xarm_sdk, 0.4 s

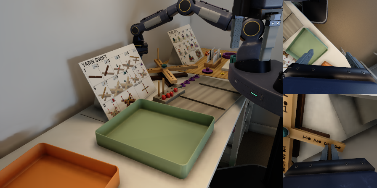R 563 -540 105, 0 1 -100, 91 43 0, 9. L 419 324 405, 0 0 -100, 0 100 0, 110. Base. Camera 749 803 540, -13 -90 -42, -99 16 -3
right.set_servo_cartesian([563.2, -539.6, 105.1, 180.0, -0.3, 115.2])
right.set_gripper_position(70)
left.set_servo_cartesian([419.1, 324.0, 404.5, 180.0, -0.1, -180.0])
left.set_gripper_position(850)
base.move(0.0, 0.0, 0.0)

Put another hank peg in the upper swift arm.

right.set_servo_cartesian([562.7, -540.1, 105.0, 180.0, -0.3, 115.2])
right.set_gripper_position(163)
left.set_servo_cartesian([418.9, 324.0, 404.6, 180.0, -0.1, -180.0])
base.move(-0.2, -0.2, 0.0)
